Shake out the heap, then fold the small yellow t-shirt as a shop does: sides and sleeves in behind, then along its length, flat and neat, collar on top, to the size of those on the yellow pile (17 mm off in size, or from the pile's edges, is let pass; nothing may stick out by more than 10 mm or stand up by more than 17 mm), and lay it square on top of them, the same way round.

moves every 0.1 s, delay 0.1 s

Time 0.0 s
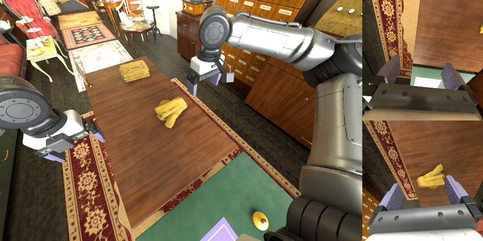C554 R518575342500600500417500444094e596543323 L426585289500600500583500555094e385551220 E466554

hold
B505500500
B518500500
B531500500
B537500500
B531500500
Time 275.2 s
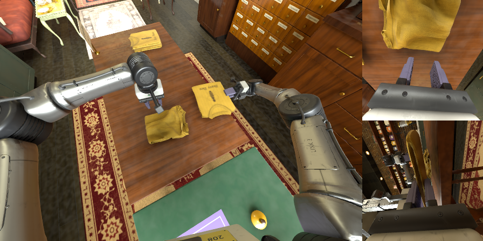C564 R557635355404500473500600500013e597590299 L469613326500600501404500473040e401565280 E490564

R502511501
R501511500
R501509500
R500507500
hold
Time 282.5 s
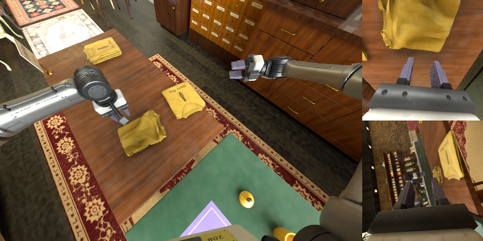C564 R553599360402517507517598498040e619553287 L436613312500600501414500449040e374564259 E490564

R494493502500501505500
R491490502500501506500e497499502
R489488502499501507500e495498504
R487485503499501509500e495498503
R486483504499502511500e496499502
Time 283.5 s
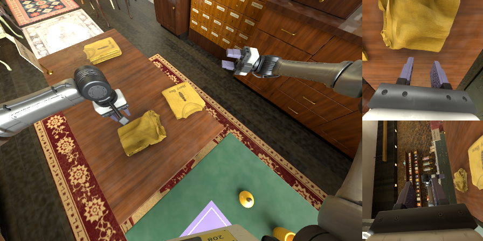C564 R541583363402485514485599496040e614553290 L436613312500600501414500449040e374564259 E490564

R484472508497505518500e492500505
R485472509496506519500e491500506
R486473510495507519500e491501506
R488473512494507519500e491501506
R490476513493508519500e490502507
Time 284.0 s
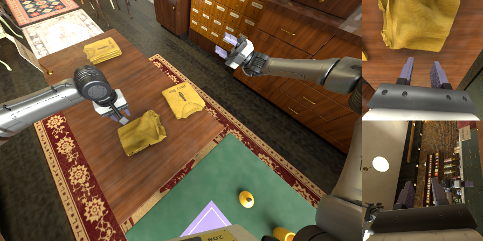C564 R533569368413457525454588492040e610553294 L436613312500600501414500449040e374564259 E490564

R490477513492509520500e489501507
R492480514491510520500e488503508
R493483515489510520500e488502507
R494487516487510519500e487500507
R495493517486511518500e487501507
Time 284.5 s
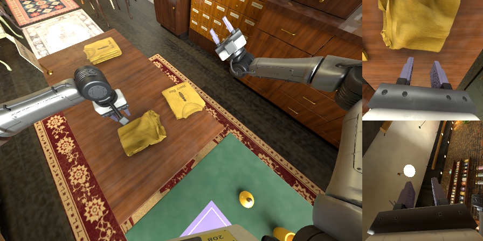C564 R529559375438436546425565490040e604554297 L436613312500600501414500449040e374564259 E490564

R495497517485512518500e487503507
R496503516483512517500e486502507
R494508514481511516500e487502506
R494512512479511515500e487502506
R492516510478511514500e486501506
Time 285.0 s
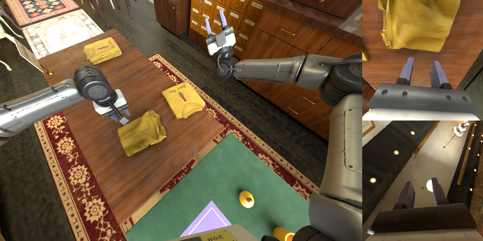C564 R526559383470440574407537492040e597555301 L436613312500600501414500449040e374564259 E490564

R491518506477511512500
R489521502476510511500
R488525498475509509500
R485529494474508507500
R483531489474507505500
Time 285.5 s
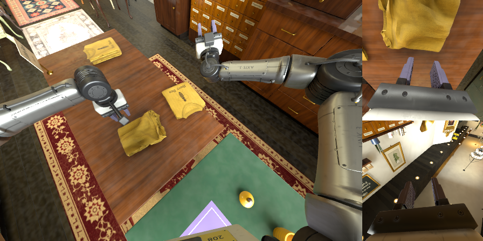C564 R520570385494473596401516498040e590556303 L436613312500600501414500449040e374564259 E490564

R481533485473505504500e486498504
R479534480472504503500
R479533475472502502500
R477534470472500500500
R477533466472499499500
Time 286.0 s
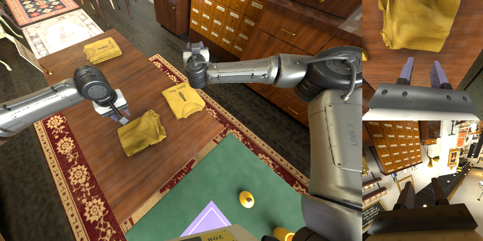C564 R510587375502521598401510499040e584556305 L436613312500600501414500449040e374564259 E490564

R477530463472498498500
R477527460473496498500
R478525457474495498500
R480522455475494497500
R482519454476493496500
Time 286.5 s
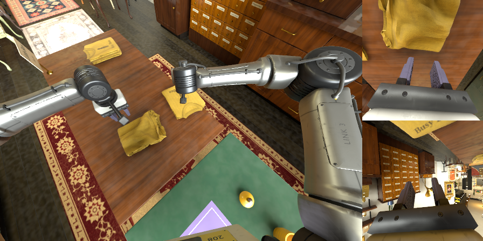C564 R498601355498563578401511488040e578557307 L436613312500600501414500449040e374564259 E490564

R483516454477492496500e489500502
R485513454478492496500e490500502
R488510455479492496500e493498501
R490508457480492497500
R491505459482492497500
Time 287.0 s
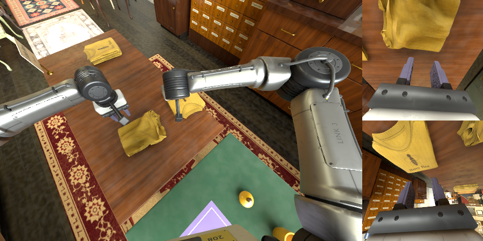C564 R491608333494586550404510472040e575557308 L436613312500600501414500449040e374564259 E490564

R492503462484493497500
R494502465485493497500e493500501
R496501468487493498500e495498500
R497499472488493498500
R498499476490494498500
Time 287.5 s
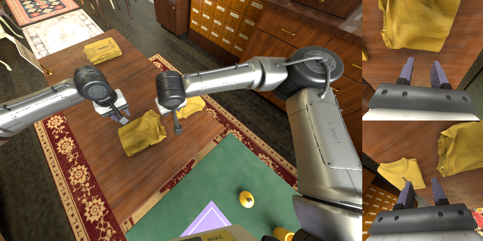C564 R487609313494597522410504456040e571557308 L436612312500600501414500449040e374564259 E490564

R498498480492495498500
R498499484493497499500
R499499488495498499500
R500500492497498499500
R500500495
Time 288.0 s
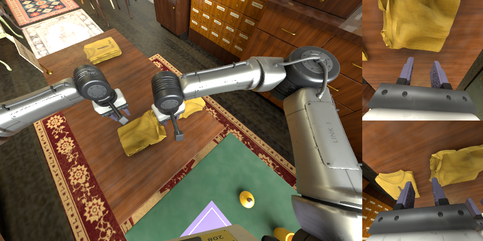C564 R486608304496600509413501450040e570558308 L436612312500600501414500449040e374564259 E490564

R500500498499500500500
hold
hold
R498504500499500501510 L505504503499500501510
R496509499 L510508507
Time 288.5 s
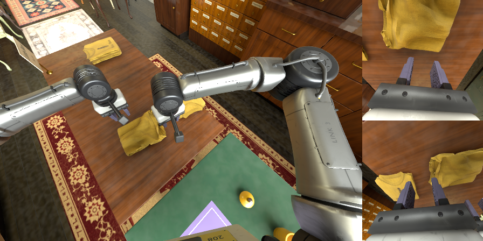C564 R486608303496600508414500450040e570558308 L436612312500600501414500449040e375564259 E490564

R493516499498500502500 L517513512498500502500
R491520498497500502500 L521516515497501502500
R490523498497501503500e494515502 L524519516497501502500
R490523498497501503500e494513501 L524519517497501503500
R490523498497501503500 L523519516497500503500e529507523
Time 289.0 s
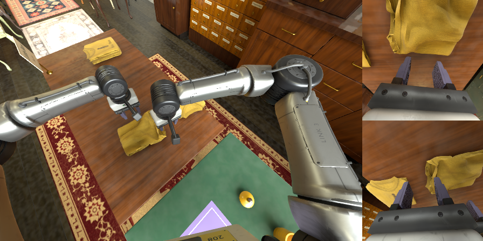C564 R482619302492600503413494450050e567566309 L446621319496600496413495450050e386569270 E490564

R490524497497500503500 L524520516497500503500
R489520497497500503500 L524516517498501502500
R489523498497500503500 L523520516497501502500
R492518498498501502500 L518515513498500502500
R495513498498501502500 L513510509499500502500
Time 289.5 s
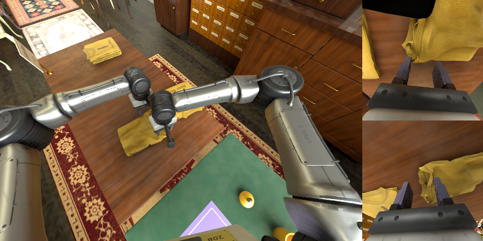C564 R477629301487599498414487451050e563574309 L458630327491599490413488452050e401573280 E490564

R497507499 L507506505
hold
L500500500500500500500
L499499500
hold
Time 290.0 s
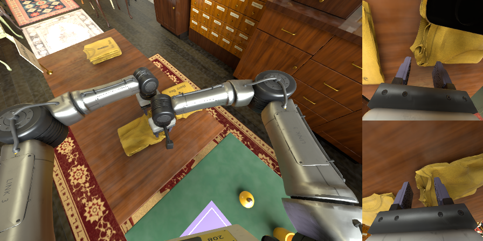C564 R476632301486599497413486452050e563575309 L461632329490599490413486452050e404573281 E490564

R501502500 L500502501
R501505499 L500505501
R501509498501500500500 L500509502
R501511497 L500511502
R501513497 L501513502
R501514499 L501513501
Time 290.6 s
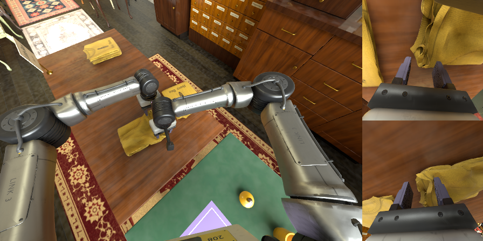C564 R476636300486599498413486452050e563578309 L460636330490599490413486452050e405576281 E490564

R501514500 L500514500
R500513500 L500513500
R499510500 L500510500
R500506500 L500507500
R500503500
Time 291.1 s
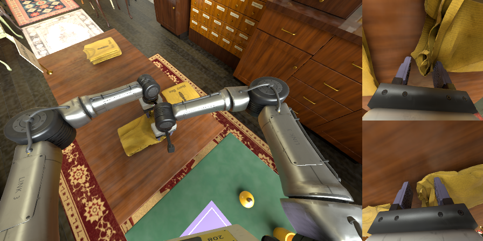C564 R476642300486599497413486452050e563581309 L461642330490599490413486452050e406579281 E490564

hold
hold
hold
L500501500
R500502500 L500502500
R500504500 L500503500
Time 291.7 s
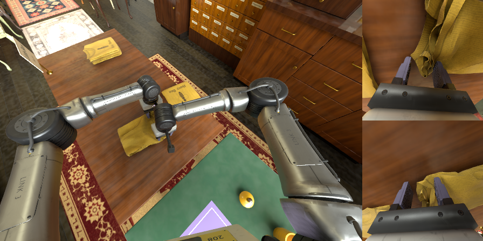C564 R476642300485599498413486452050e563582309 L461642330490599490413486452050e406580281 E490564

L500503500
hold
hold
L500502499499500500500
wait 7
R498502499500500500478 L498503498500500500490
R496503497 L495504497500500500490
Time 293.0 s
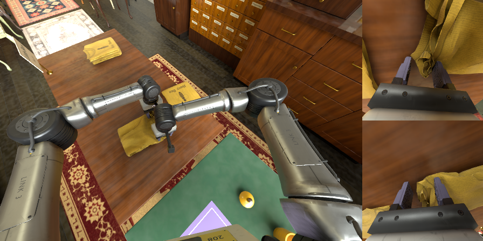C564 R476643300486599497413486452050e563582309 L461643330490599489413486452050e406580281 E490564

R494503496500500501500 L493504496499500501490e496498498
R492504495 L491504495
L492504495499500501490
L496504496499500501490
L498504497499500501490
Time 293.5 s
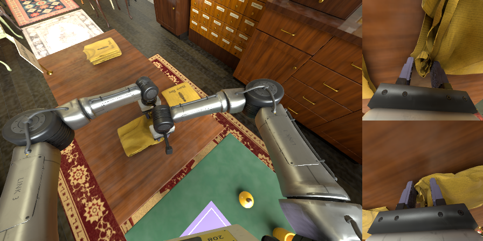C564 R474643299485599497414485452028e561583309 L459643329490599490413486453039e404579280 E490564

L499504498499499501492
L500504499500499500500
hold
hold
hold
hold
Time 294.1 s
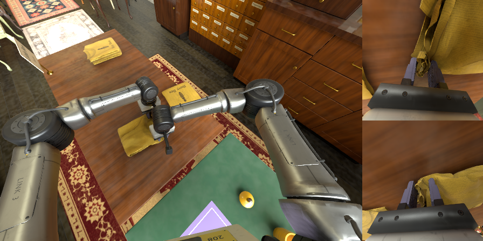C564 R474643299484599497414485452028e561583309 L458643329489599489414485452029e404579280 E490564

hold
R499504498499500501490 L499504498499500501490
R497504497498500503490 L496504497498500503490
R495503497497500504490 L495504496498500505490
R494504496497500504500 L493504495497500505500
R495504496498500503500 L495504496498500503490
L497504497499500501490
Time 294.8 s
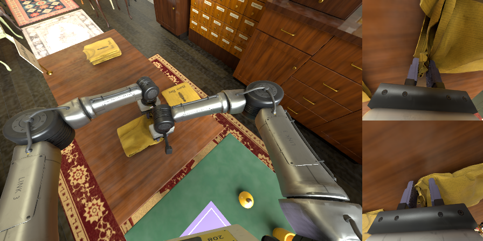C564 R473643298480598494415480452029e562584308 L457643328483598485415478453017e405579281 E490564

L498504497500500501493
L498505497500500500493
R499504498500500501490 L499505497500500500494
R500504498500500500491 L500505498500500500495
R501504498500501500494 L500506498500500500495
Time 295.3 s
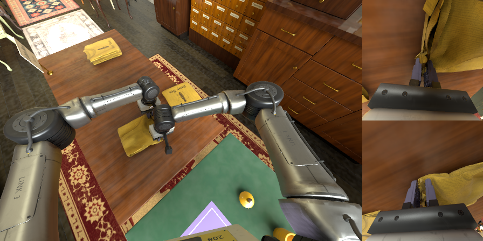C564 R472643298478597494415477452012e562585308 L456643328483597485415477453009e406579281 E490564

R501504499499501500494 L500506498500500500495
R501505499499500499494 L500505498500500500495
R501505499500500499500
hold
R502505499
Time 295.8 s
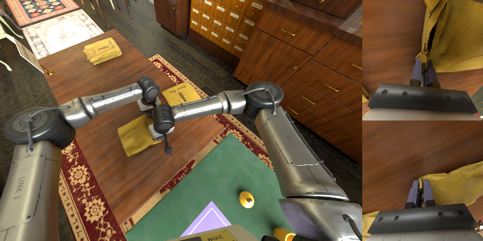C564 R472643298477597493415477452009e563585308 L456643328482597485415477453009e406579281 E490564

hold
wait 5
R501502499 L500503497
R501498498 L499499497
R500492498 L499493497
R498486498 L498487497
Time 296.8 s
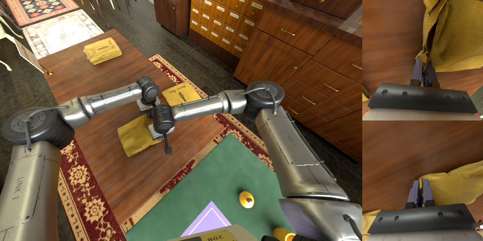C564 R472641297478597494415478453007e562584308 L456641327482597485415477453007e405578281 E490564

R497482498 L497483498
R497480498 L497480499
R498480499 L498480499
R498482499e498487501 L498482499e496488500
R499486499e499489501 L498486499e498489500
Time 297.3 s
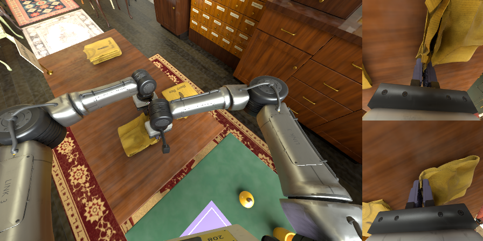C564 R470632297478597494415478453007e561578309 L455632327483597485415478453007e402573280 E490564

R499491499e500492501 L499490499
R500495500
hold
R500500500
hold
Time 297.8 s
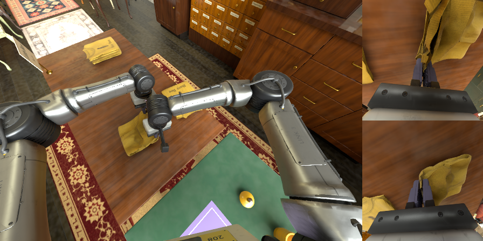C564 R470628296478597494415478453007e561575309 L454628326483597485415477453007e402570280 E490564

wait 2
R499498499 L499498500
R498495499 L498495499500500499500
R497492498500500499500 L497492499501500499500
R496491498501500498500 L496491498501501499500
R495489498 L496489498501501498500
R495487498501501498500 L495487497
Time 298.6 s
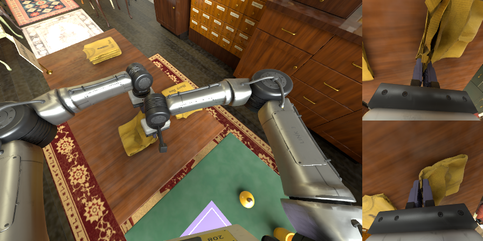C564 R469625296480598494414480452007e559573310 L453625326484598486414479453007e399569279 E490564

R495485497501501498500 L494485498501500498500
R494484496501501498500 L494484497501500498500
R493482496502501498500 L493482496501501497500
R493480496502501497500 L493481496501501497500e487488491
R492478496502500497500 L492478496502500497500
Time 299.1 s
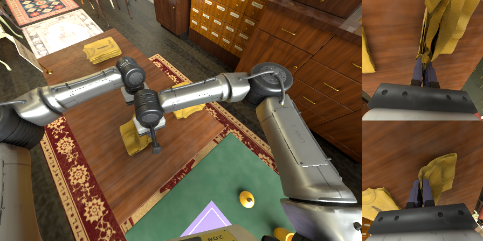C564 R466617294483599497413484454007e553566309 L450617324488599488413484454007e394564275 E490564

R490477495501500497500 L491477496502500497500
R490476494502500496500 L489476494501500496500
R489472493502500496500 L489473493501500496500
R489471494502500496500 L490471494502500496500
R492471496502500496500 L492471496502500496500
